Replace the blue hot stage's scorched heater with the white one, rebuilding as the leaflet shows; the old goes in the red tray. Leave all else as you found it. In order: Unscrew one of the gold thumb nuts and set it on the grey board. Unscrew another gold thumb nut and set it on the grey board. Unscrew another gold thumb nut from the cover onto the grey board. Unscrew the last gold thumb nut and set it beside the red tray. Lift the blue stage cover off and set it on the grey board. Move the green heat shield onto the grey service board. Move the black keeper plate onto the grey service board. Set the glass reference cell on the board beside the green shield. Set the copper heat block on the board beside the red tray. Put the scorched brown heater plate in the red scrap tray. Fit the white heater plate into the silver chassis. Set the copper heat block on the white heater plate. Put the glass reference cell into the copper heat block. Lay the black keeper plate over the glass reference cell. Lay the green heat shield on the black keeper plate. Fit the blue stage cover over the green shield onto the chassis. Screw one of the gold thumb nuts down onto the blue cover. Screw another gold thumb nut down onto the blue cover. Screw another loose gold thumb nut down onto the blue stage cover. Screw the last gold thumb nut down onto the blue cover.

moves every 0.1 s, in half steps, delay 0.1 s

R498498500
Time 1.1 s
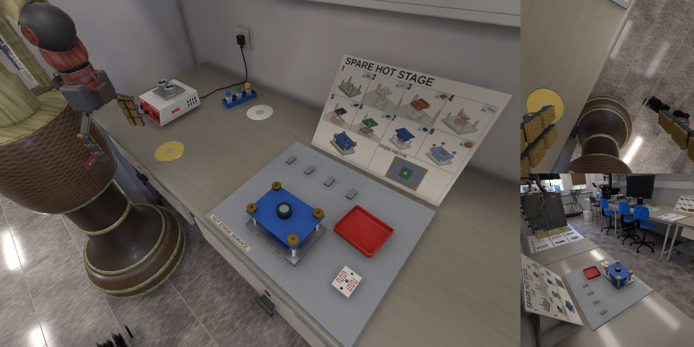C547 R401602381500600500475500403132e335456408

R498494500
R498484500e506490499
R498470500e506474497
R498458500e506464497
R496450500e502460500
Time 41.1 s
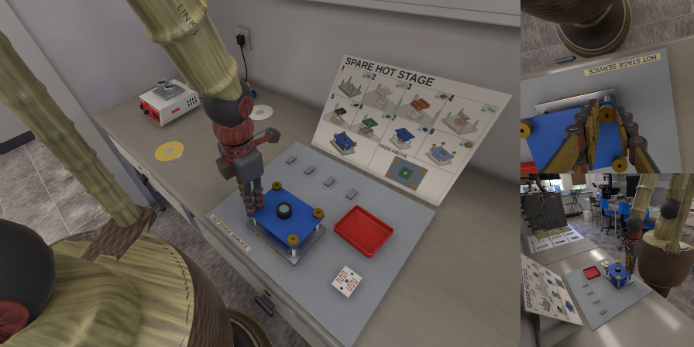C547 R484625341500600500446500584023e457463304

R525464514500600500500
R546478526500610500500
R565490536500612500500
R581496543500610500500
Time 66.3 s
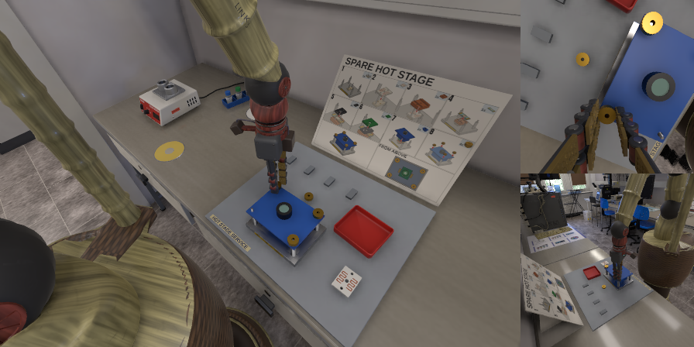C547 R500628358500600500481500402023e465470313

R498496498500384500500
R498496498500384500500
R498496498500384500500
R498496498500384500500
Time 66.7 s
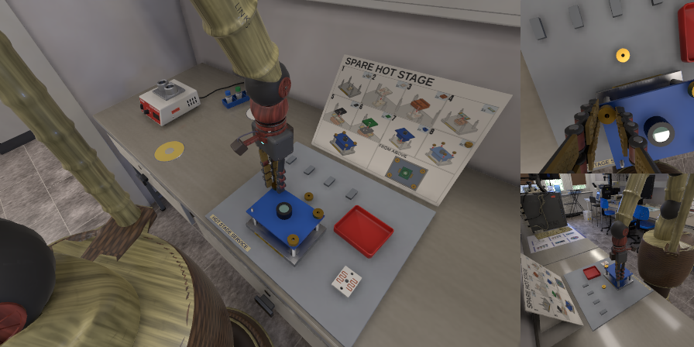C547 R500628358500600500563500422023e465470313

R498496498500386500500
R498496500500386500500
R498496500498384500500
R498496500500384500500
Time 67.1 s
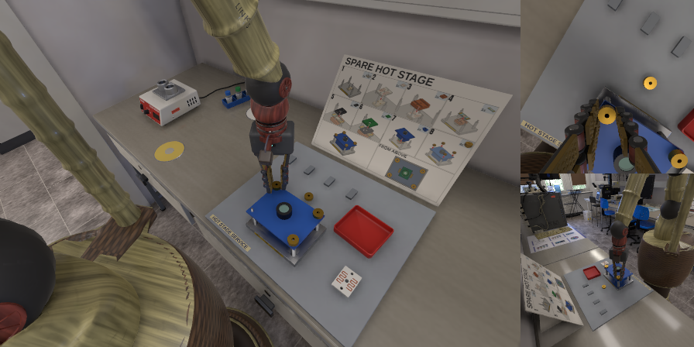C547 R500628358500600500600500497023e465470313

R498496500500384500500
R498496500500384498500
R498496500500384498500
R498496500500384500500
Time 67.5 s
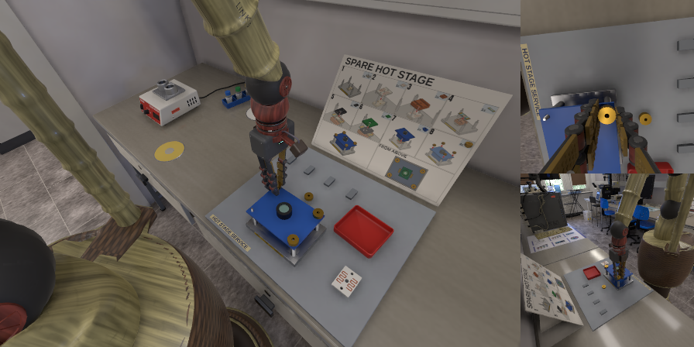C547 R500627358500600500567500575023e465470313

R498494500500386500500
R496494498500386500500
R496494498500384500500
R496496498500392500500
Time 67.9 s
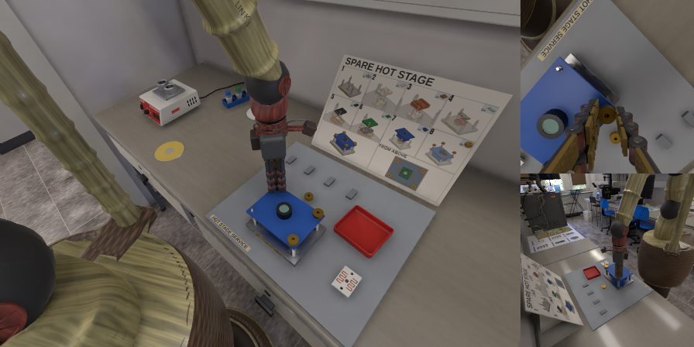C547 R500627358500600500487500599023e465470313

R498496498500432500500
hold
hold
hold
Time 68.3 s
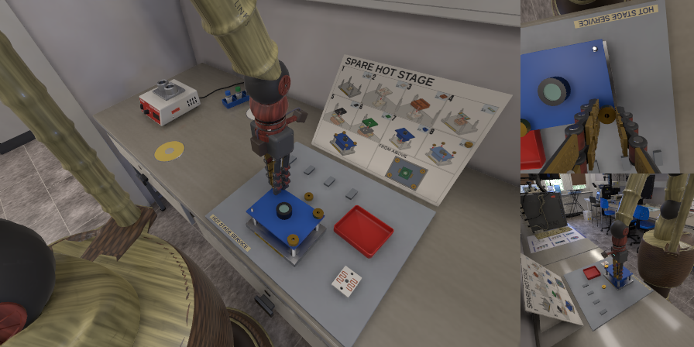C547 R500627358500600500439500579023e465470313

R498482500500522500500
R500468504500550500500
R509470513500578500500
R518480526500600500500
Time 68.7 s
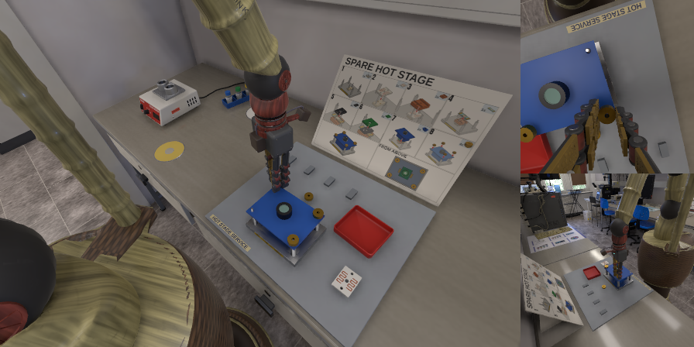C547 R501624359500600500454500589023e464468312

R531490541500610500500
R538502547500612498500
R535520543502610498500
R525540534502610498500
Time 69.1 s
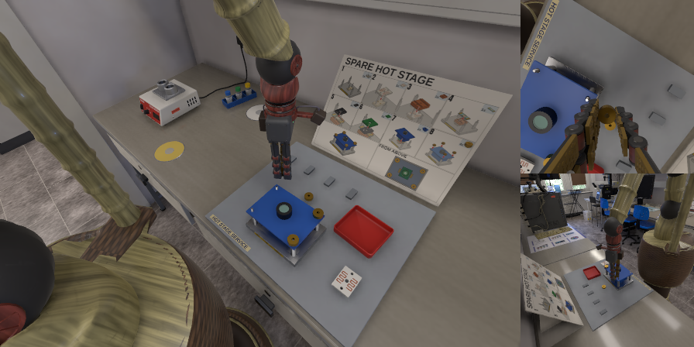C547 R507622367500600499531501595023e467471316

R516566521502612498500
R511584513502608498500
R505580506502588498500
R500564500500564498500
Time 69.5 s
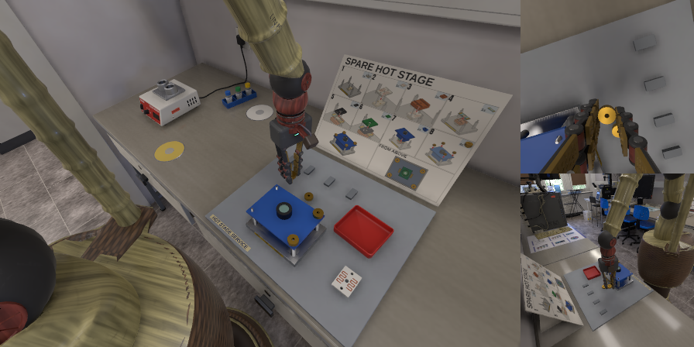C547 R512636373500600500591500542023e475481325

R496540498500534498500
R496522498502512500500
R496508498502502500500
hold
